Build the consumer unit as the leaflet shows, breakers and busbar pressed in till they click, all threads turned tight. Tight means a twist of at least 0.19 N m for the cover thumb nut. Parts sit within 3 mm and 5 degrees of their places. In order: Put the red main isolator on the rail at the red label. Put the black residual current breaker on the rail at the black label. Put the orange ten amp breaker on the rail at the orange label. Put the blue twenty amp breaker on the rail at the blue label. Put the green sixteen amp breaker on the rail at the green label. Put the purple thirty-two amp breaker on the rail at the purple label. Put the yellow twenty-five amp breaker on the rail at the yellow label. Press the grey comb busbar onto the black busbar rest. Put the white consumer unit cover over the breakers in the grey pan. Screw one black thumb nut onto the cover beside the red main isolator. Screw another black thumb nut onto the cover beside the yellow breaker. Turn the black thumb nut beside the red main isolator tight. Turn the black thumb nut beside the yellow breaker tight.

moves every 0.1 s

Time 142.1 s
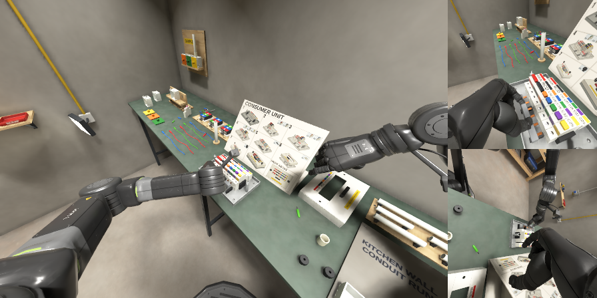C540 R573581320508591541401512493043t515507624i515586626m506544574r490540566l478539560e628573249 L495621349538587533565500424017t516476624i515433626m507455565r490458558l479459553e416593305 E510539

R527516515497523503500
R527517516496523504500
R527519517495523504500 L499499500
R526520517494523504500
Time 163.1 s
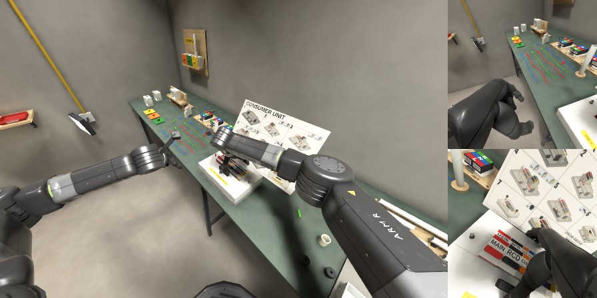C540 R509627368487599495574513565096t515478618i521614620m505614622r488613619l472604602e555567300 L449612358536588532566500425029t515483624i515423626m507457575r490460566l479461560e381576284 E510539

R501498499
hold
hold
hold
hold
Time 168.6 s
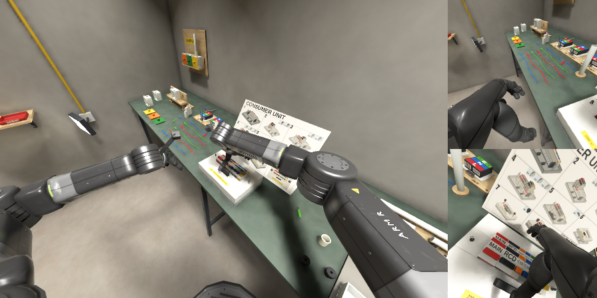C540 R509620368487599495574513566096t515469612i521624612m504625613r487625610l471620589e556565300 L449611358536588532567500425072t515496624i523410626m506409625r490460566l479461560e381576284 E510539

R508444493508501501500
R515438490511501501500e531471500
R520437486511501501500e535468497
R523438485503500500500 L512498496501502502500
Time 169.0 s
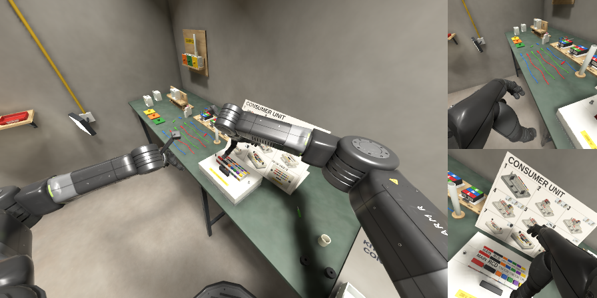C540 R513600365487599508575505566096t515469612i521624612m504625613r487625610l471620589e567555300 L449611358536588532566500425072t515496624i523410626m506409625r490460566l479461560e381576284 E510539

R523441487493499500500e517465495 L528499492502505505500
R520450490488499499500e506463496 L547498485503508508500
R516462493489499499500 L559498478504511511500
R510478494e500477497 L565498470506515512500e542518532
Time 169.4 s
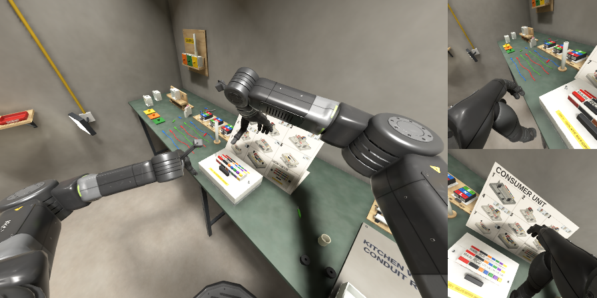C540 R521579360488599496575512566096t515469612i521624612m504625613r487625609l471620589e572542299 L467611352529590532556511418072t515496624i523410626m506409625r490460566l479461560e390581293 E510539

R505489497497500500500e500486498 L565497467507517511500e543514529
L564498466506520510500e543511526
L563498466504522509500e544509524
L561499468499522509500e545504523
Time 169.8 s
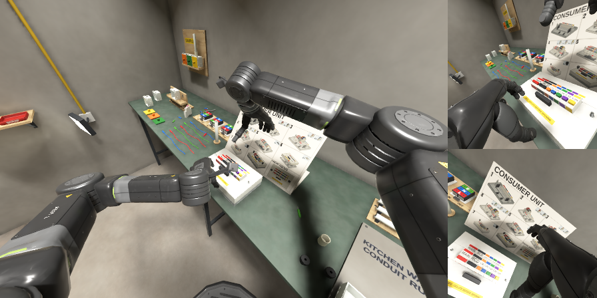C540 R522578360488599495575513565096t515469612i521624612m504625613r487625609l471620589e572538298 L489611341526591532534522408072t515496624i523410626m506409625r490460566l479461560e407586304 E510539

L559499470495522509500e548501521
L558501473491520511500e552498521
L558502475489519512500e557495519
L559504478489517514500e563493516
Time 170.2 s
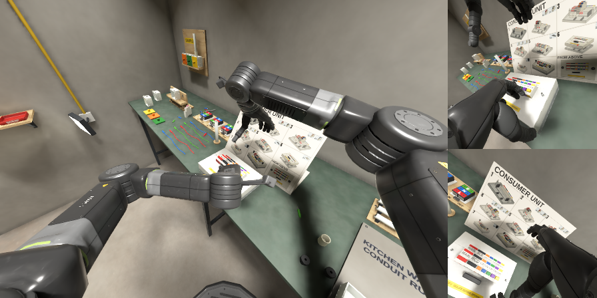C540 R522578360488599495575513565096t515469612i521624612m504625613r487625609l471620589e571538298 L514612328517598513501513401072t515496624i523410626m506410625r490460566l479461560e428585312 E510539

L560506481489516514500e564488512
L552509489491512513500e555481510
L539510498493509510500e540481506
L521507503497505506500
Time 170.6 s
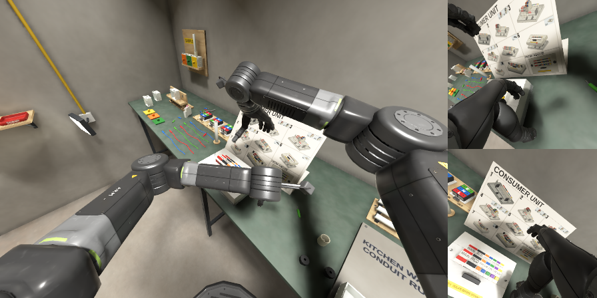C540 R521578360487599495575513565096t515469612i521624612m504625613r487625609l471620589e571538298 L531616325501600500484501401072t515496624i523410626m506410625r490460566l479461560e449579316 E510539

hold
L500500500500501500500
hold
hold
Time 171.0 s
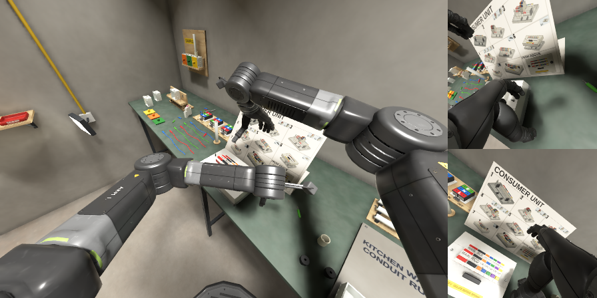C540 R522578360488599495575513565096t515469612i521624612m504625613r487625609l471620589e571538298 L533617325500600500483500402072t515496624i523410626m506410625r490460566l479461560e451579316 E510539

hold
hold
L499500500
R499499499
hold
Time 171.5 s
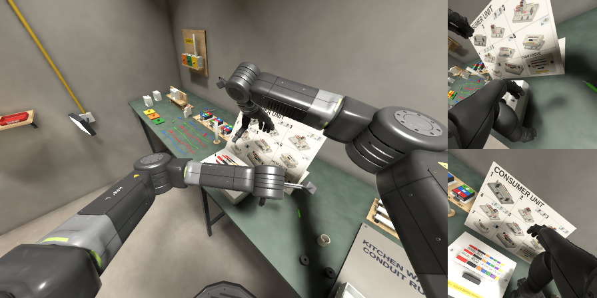C540 R521578360487599495575513565096t515469612i521624612m504625613r487625609l471620589e571538298 L532617325500600500483500401072t515496624i523410626m506410625r490460566l479461560e451579316 E510539

L499499499
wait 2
R500499499 B500500499
B499501492
B497501480
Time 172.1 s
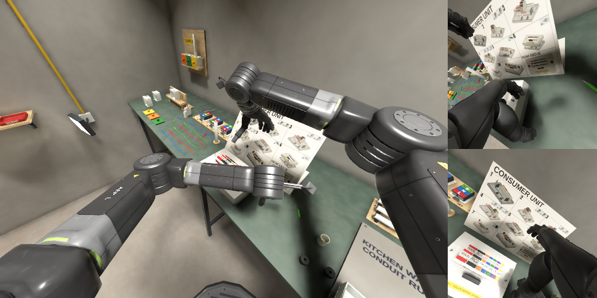C540 R521578360487599495575513565096t515469612i521624612m504625613r487625609l471620589e571538298 L532617325500600500483500401072t515496624i523410626m506410625r490460566l479461560e451579316 E510539

B495502466
B493503455
B492505444
B490506436
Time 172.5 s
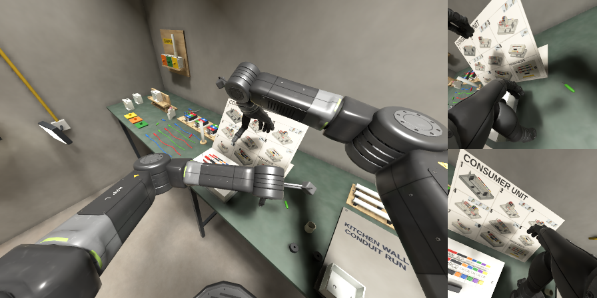C540 R521578360488599495575513565096t515469612i521624612m504625613r487625609l471620589e571538298 L532617325500600500483500401072t515496624i523410626m506410625r490460566l479461560e450579316 E510539

R499499499 B490506429
B489506424
B489506421
B488507420
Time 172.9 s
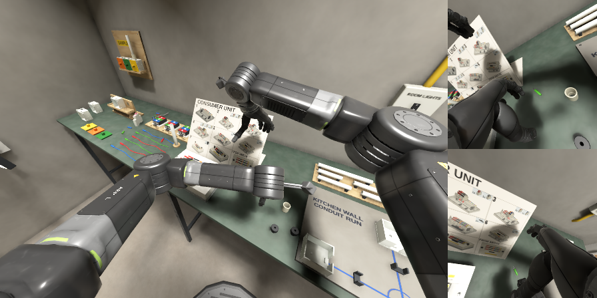C540 R521578360487599495575513565096t515469612i521624612m504625613r487625609l471620589e571538298 L532617325500600500483500401072t515496624i523410626m506410625r490460566l479461560e451579316 E510539

B489507422
B489506425
B490505433
B491504441
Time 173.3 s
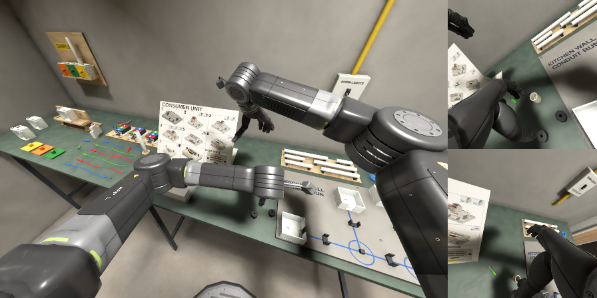C540 R521578360487599495575513565096t515469612i521624612m504625613r487625609l471620589e571538298 L532617325500600500483500401072t515496624i523410626m506410625r490460566l479461560e451579316 E510539

B493504450
B495503461
B496502474
B498501487
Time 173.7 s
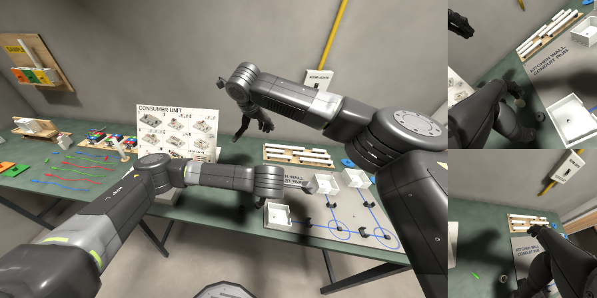C540 R521578360487599495575513565096t515469612i521624612m504625613r487625609l471620589e571538298 L532617326500600500483500401072t515496624i523410626m506410625r490460566l479461560e451579316 E510539

hold
hold
hold
hold
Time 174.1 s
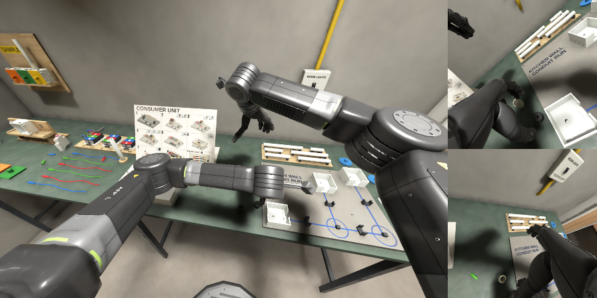C540 R521578360487599495575513565096t515469612i521624612m504625613r487625609l471620589e571538298 L532617325500600500483500401072t515496624i523410626m506410625r490460566l479461560e451579316 E510539

hold
L499506498t500496500i500503500m500503500
L499514499t500491500i500508500m500509500
L499519499t500488500i500511500m500512500
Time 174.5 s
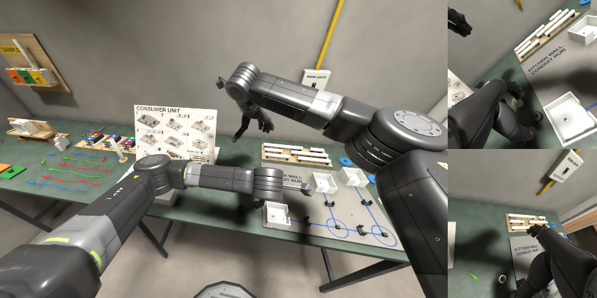C540 R521578360487599495575513565096t515469612i521624612m504625613r487625609l471620589e571538298 L532619325500600500483500401064t515492624i523413626m506413625r490460566l479461560e450580316 E510539

L499518499t500488500i500511500m500512500
L499518499t500490500i500511500m500511500
L499519498t500498500i500502500m500502500r500500499
L500519499i500501500m500501500
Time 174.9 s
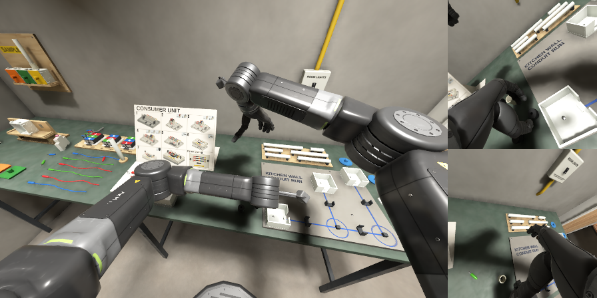C540 R521578360487599495575513565096t515469612i521624612m504625613r487625609l471620589e571538298 L532626325500600500483500401039t515480624i523426626m506426625r490460566l479461560e449584314 E510539

L500518499t500497500i500503500m500502500
L500517499t500496499m500503499e499505498
L499515499t500499500i500502500m500502500
L500509499t500498500i500502500m500501500
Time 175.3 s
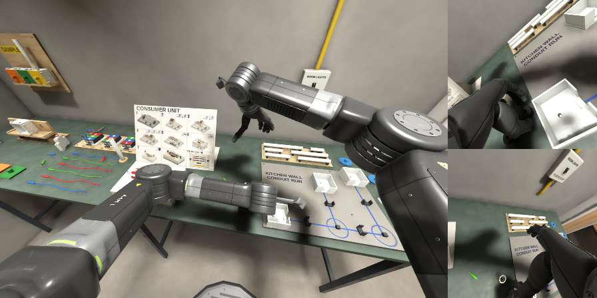C540 R521578360487599495575513565096t515469612i521624612m504625613r487625609l471620589e571538298 L532634325500600500483500402035t515478624i523428626m506428625r490460566l479461560e449587313 E510539

L499504499t501492499i500504499m500504499r500500499l500499498
Lt500499500i500501500m500501500r500500501l499500500
L500499499i500499500r500500501l500500501
Lm500498501
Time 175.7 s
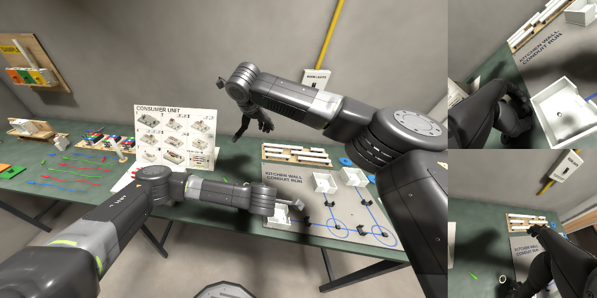C540 R521578360487599495575513565096t515469612i521624612m504625613r487625609l471620589e571538298 L532635325500600500483500401031t515476624i523430625m506430625r490460566l479461559e449588313 E510539

Rt500501501i500499502m500499501
Rt500504504i501495505m500497503r500491504l500499501
Rt500510507i501489509m501491507r500459507l501483512
Rt500515508i502484510m502486509r501424482l505442513
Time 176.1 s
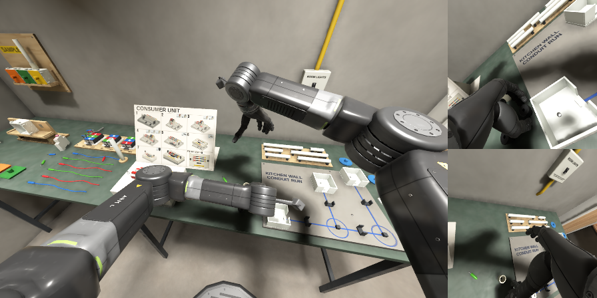C540 R521578360487599495575513565096t515473616i522619617m504621616r487609615l471615593e571538298 L532635325500600500483500401034t515478624i524429625m506429625r490460566l479461560e449588313 E510539

Rt500514507m502485509r502431459l508424485
Rr499463455l506444458
Rr500492475l503479460
Rr501498490
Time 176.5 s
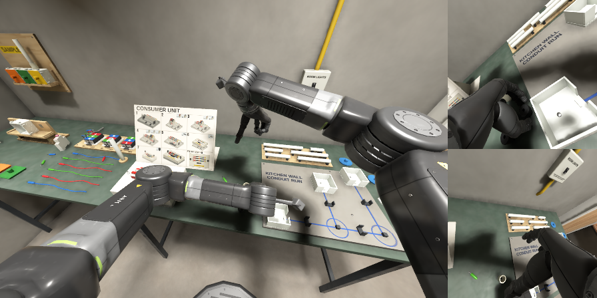C540 R521578360487599495575513565096t515487623i524607624m506607625r489541573l478539570e571538298 L532635325500600500483500401034t515478624i524429625m506429625r490460566l479461560e449588313 E510539

Rr501499496
Rt500506502i500490502m500494500l501500498 Lt500495500i500505500m500506500
Rt500511502i500484502m500489500 L500499499500500501500t500489500i500511500m500511500
Rt500512501i500487501m500488500 Lt500497500i500501500m500501500r500500499
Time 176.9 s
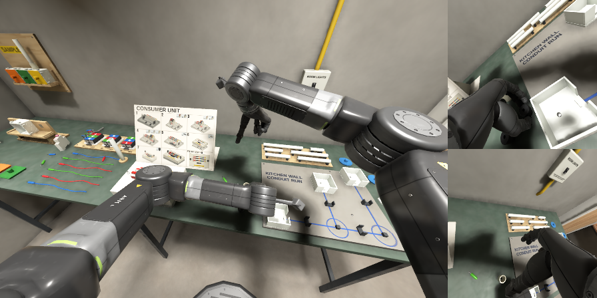C540 R521578360487599495575513565090t515493625i524596626m506600625r490540567l479539560e571538298 L532635325500600500483500401024t515473624i524434626m506434626r490460566l479461560e449588313 E510539

Rt500510500i500497500m500490500 Lt501493499i500503499m500503499r500500498l500500498
Rt500502500i500498500m500495500 L499499500t501489497i499504499m500504498r500500497l500500497
Rt500500499i500501500m501500500 Lt501487497i499507499m500507498r500500497l501500497
Rt500504500i500498500m500499500r500501499 L499497499i499507498r500500497l501499497
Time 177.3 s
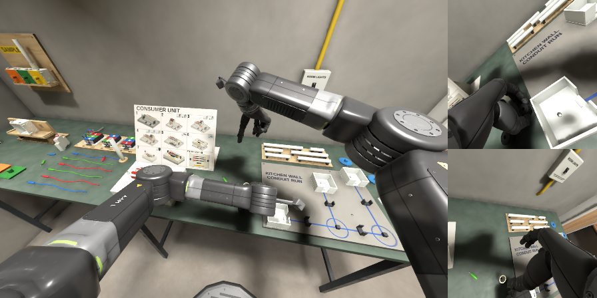C540 R521578360487599495575513565075t515501625i524591626m506591625r490540567l479539559e571538298 L532635325499600500483500401019t515469624i524435625m506435625r490460564l479461558e449587313 E510539

Rt500501500i500500499 L500494499i499507498m500506498r500500497
Rt500502500 L499484499r500500497l500500498
Rt500507500i500498500m500496500r500500499l500500499 L498470499500499500500r500500497l500500498
Rt500501500i500499500m500499500r500500501l500500501 L489457497500497500500
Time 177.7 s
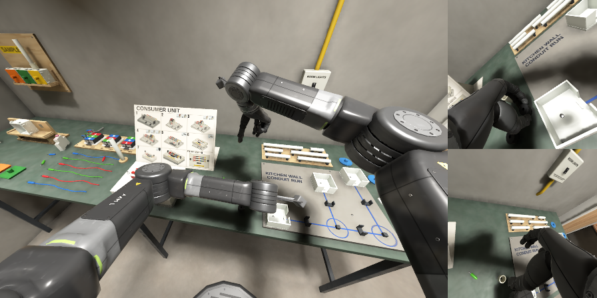C540 R521578360487599495575513565070t515505625i524590625m506590625r490541566l479539559e571538298 L531630325500600500483500401019t515470624i524436625m506436625r490460560l479460554e449585314 E510539

Rt500498500m500501500r500500501l500500501 L476447496500495500500r500499497l500499498e487470511
Ri500501500 L462444497500492500500e474449516
L453445500500490500500e466433515
L447450506500488501500r499499499l500499499e457427509
